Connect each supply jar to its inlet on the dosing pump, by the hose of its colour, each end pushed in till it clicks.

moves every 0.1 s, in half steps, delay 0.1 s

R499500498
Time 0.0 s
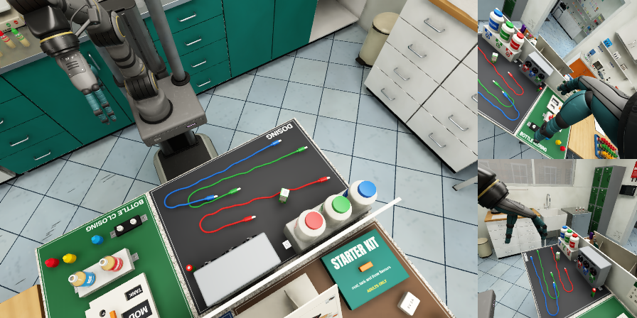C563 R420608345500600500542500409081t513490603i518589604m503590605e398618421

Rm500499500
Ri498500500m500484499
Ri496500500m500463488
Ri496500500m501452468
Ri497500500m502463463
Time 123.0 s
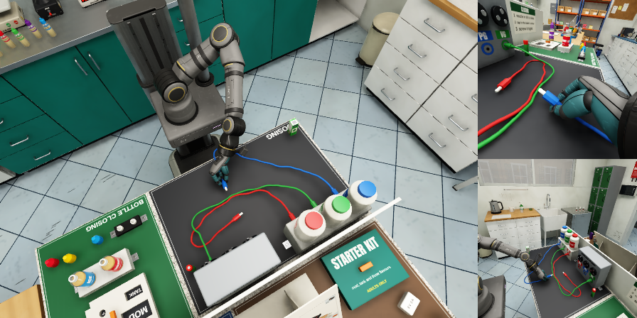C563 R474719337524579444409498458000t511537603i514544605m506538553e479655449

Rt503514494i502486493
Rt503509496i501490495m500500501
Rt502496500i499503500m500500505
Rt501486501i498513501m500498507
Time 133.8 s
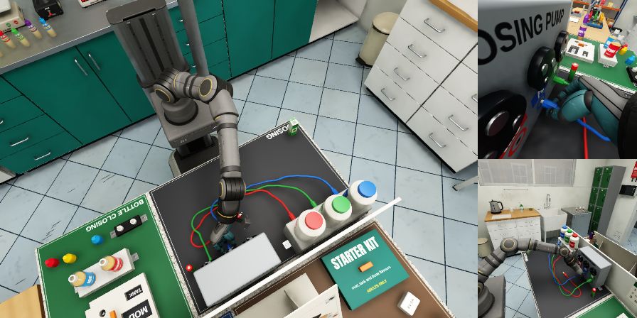C563 R480709281537581454411517458006t514527605i513553606m506538553e475655393

R488504518477520490500t500496500i500504500
Ri500503500
R495500504495506498500t500497500i500501500m500499502
Rt499499500m500499505
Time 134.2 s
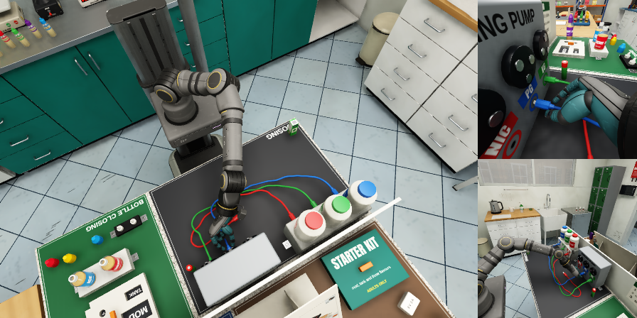C563 R478709283536572441408517466011t513523605i513556606m506538553e479656398

hold
hold
Rt500503500i500496500m499500506
R498500501t500506500i500494500
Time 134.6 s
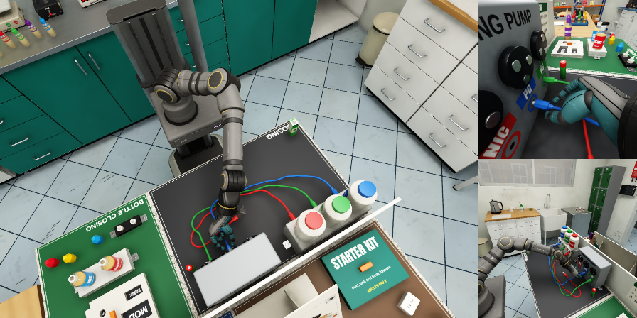C563 R478709283535572440407517466011t513523605i513556606m506537558e479657399

Ri500493500
Rt500505500i501493500
Rt500505500i501493500
R499498498t500505500i501493499
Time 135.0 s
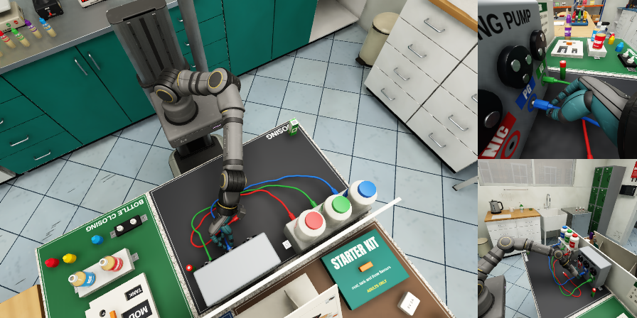C563 R478710283535572440407517466001t513529605i513548606m505537563e479656399

R501496497t500505498i501494497
R504494494t502515495i503484494m500500498
R507496491t502522491i504477490m500500497
R510496488t503524490i504475488
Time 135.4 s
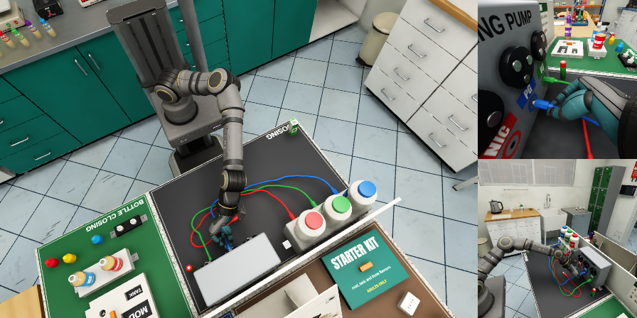C563 R478709283535572440407517466000t512531604i516546606m505537562e479657398

R515498483t503524489i503473486m500500497
R519500482t504524489
R521500481m500500497
R524500478
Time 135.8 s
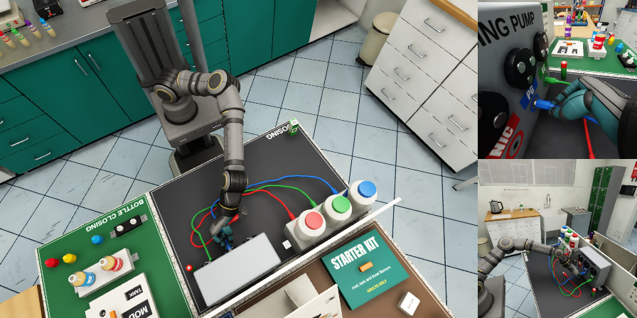C563 R479709283535572440407517467000t510533604i513546606m505537558e479658397

R526500477
R529500474m500500498
hold
hold
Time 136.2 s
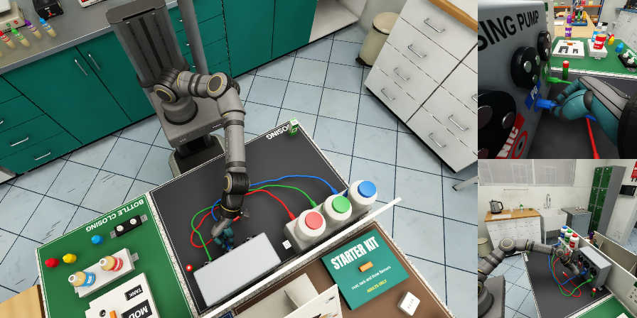C563 R480709282534573441407517468000t509535603i513549607m505537556e479660396

Rm501500498
hold
hold
R511500489m500501499
R501500497
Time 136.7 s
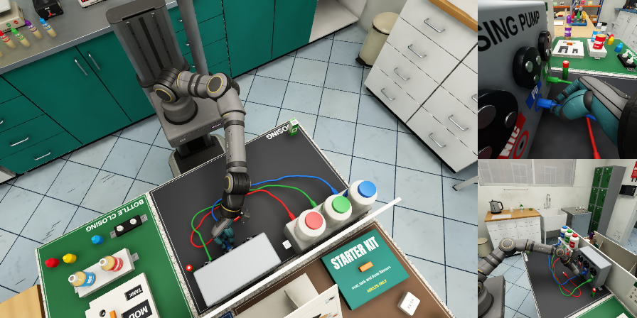C563 R480709282534573440407517468000t509536603i513549607m506537553e479660396

R494500500
R490498502
R490498502
hold
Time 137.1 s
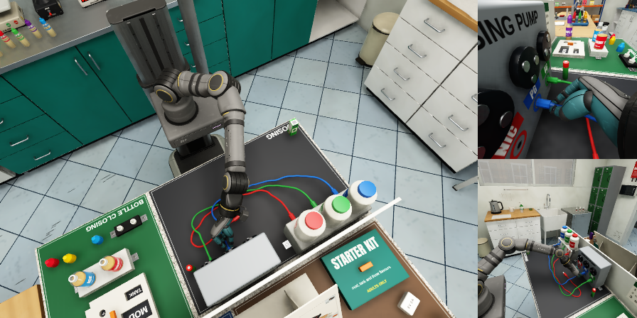C563 R480709282535572440407517467000t511534603i513547606m506538553e479658397

hold
hold
hold
hold
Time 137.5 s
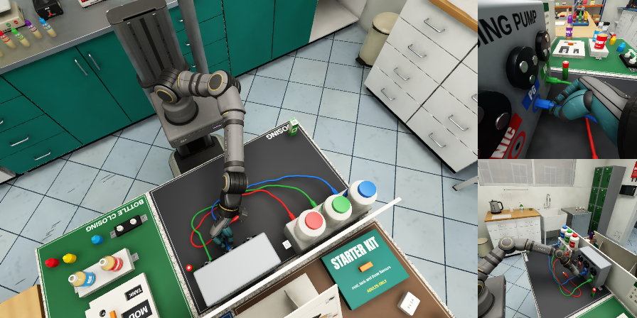C563 R479709282535572440407517466000t510534604i514546606m506538553e479658397

Re506510504
Re516528507
Re523546510
R496496501e526558511
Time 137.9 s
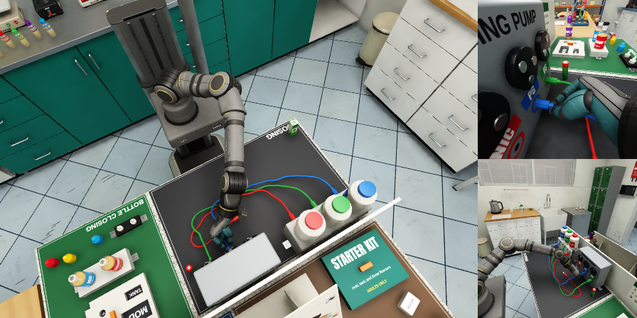C563 R479709282535572440407517467000t510534604i514545606m506538553e481661398

Re525566510
Re522574507
Rt505519492i504479489
R499496503t503506497i501493496m500499504
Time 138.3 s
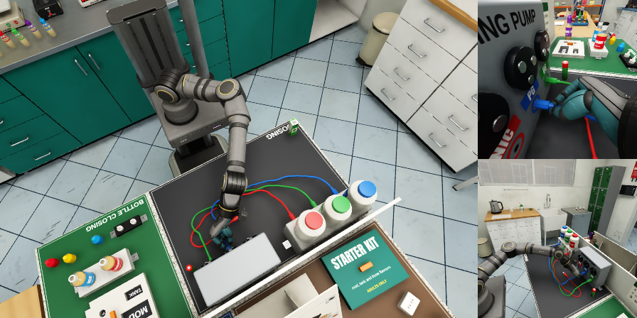C563 R479709282535572440407517467000t510533604i514544606m506538553e484672399

Rt503492500i499509499m500498507
Rt503488501i499513500m500500506
Rt503487501i499514500m500500503
Rm500500502
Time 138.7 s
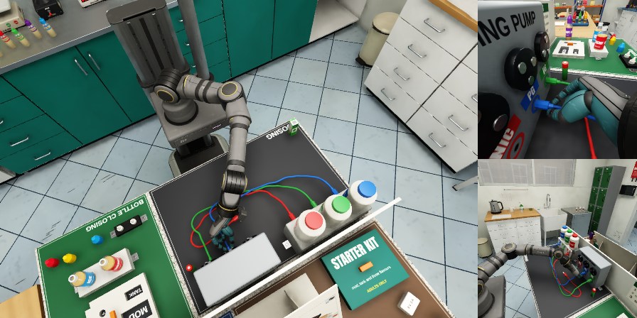C563 R479709282535572440407517466010t513523604i513555605m506537560e485673399

Rt500496500i500503500m499500502
Rt499500500
R496490501500494500500i500499500m500500502
R492476507498484501500t500501500e496456512
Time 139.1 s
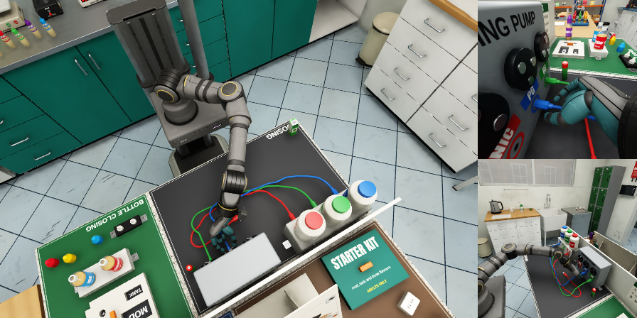C563 R479708282536572441408517465015t513520604i513559605m505536562e485672399

R491468510498472501500m500500501e490430519
R491468510497462503500e481414518
R491474510495456504500
R491480510495452504500e461408504
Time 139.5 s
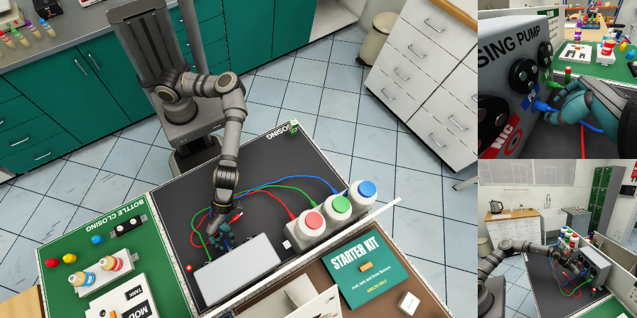C563 R478704284547571448417515447015t513520604i513559605m505536562e482660402

R491482510495450504500e449406496
R490484508495450504500
R492486507495450504500
R491486510493450505500
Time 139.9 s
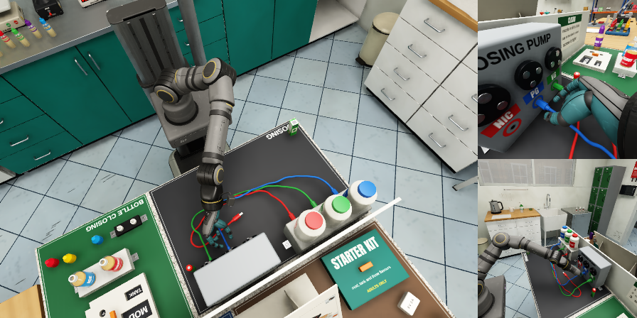C563 R477702286557571459432513428015t513520604i513559605m505536562e473646400

R494488511493450505500
R494488511493450505500e450462481
R494492511494450507500e469484480
R495494510494448507500e483498479
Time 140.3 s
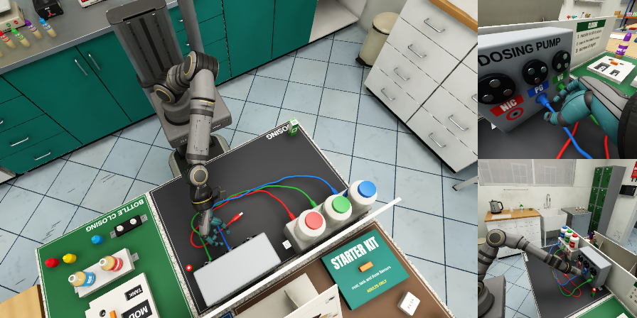C563 R476700288565572475456508411015t513520604i513559605m505536562e464638397

R495498510493448505500e491508476
R495498510495448504500e494514472
R494500511494450502500e494518468
R494502511495450504500e498524467
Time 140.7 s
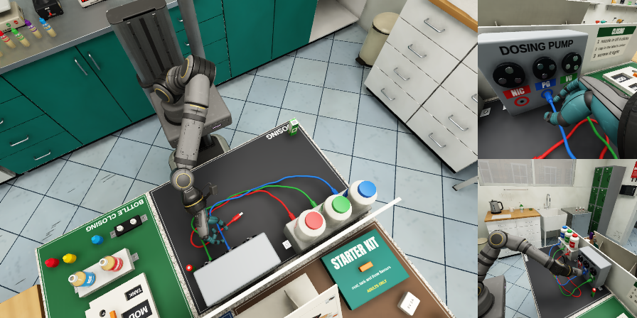C563 R476700291568573492483505402015t513520604i513559605m505536562e462639393

R494502511495450504500e495526464
R496504512495450504500
R496504512495450504500
R496506512495450504500e491532459
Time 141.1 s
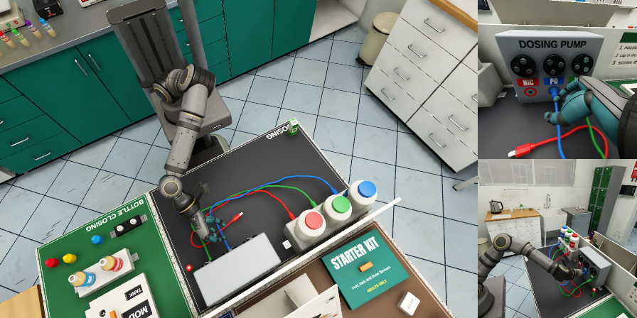C563 R475701293566575508510502401015t513520604i513559605m505536562e461643387

R496506512495450504500e492536456
R496508512495450504500e492540456
R496508512495450504500e490542457
R497510514495450504500e487542460
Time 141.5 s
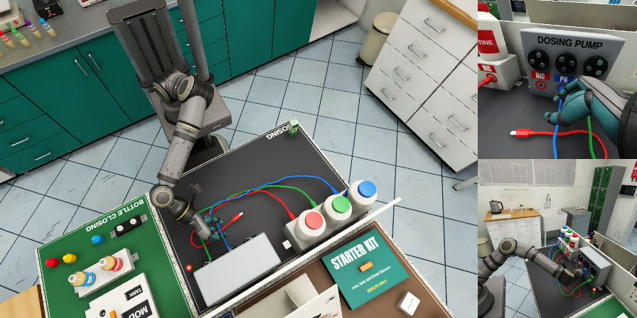C563 R475702296559577523537499407015t513520604i513559605m505536562e460649381

R498510516497450503500e487546462
R496512519496452501500e495556464
R498510516496460501500e502556471
R498508511
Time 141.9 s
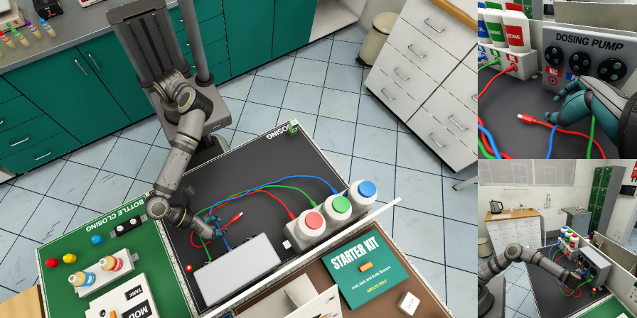C563 R474704298552578534557498418015t513520604i513559605m505536562e459657375

hold
hold
hold
hold
hold
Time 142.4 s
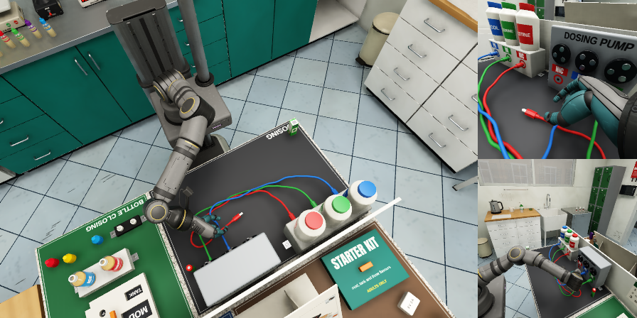C563 R474705299550579537561498421015t513520604i513559605m505536562e459659374

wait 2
R512510510
R525522520
R537536531
R541544534
R537550529
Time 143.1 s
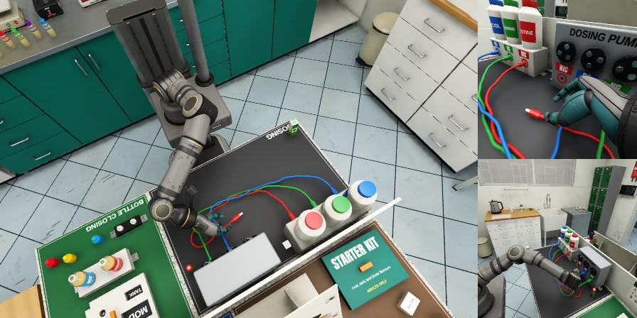C563 R478708302550579536561498421015t513520604i513559605m505536562e463659377

R526554522
R516550513
R507540506
R501526502
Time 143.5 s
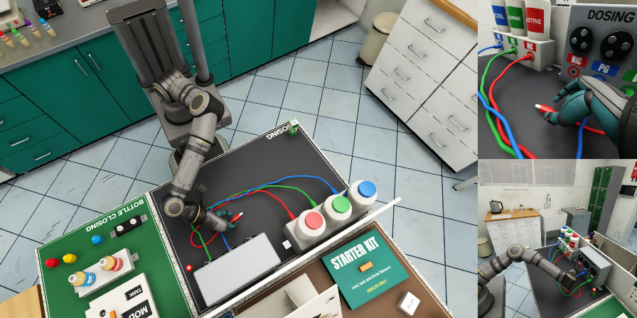C563 R483717306550579536561498421015t513520604i513559605m505536562e466662379

hold
hold
hold
R500500500
